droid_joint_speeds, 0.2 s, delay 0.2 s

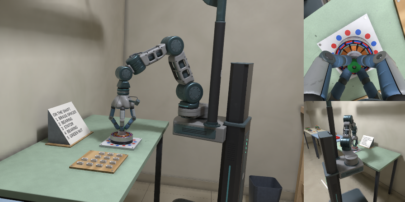R joints -85 34 19 108 0 53 19, 314 451 90, 0 0 -100, 86 52 0, 22, tips 0 -21 156, 21 0 157, 0 21 157, -21 0 157. Torso joints 567. Base. Camera -429 1643 456, 43 -89 -16, -89 -45 5

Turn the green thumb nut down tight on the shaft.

[-0.23, 0.30, 0.07, -0.11, 0.01, 0.02, 1.95, 0.95, 0.000, 0.000, 0.000, 0.000, 0.000, 0.000, 0.000, 0.000, 0.000, 0.000, 0.000, 0.000, 0.000, 0.000, 0.000, 0.00]
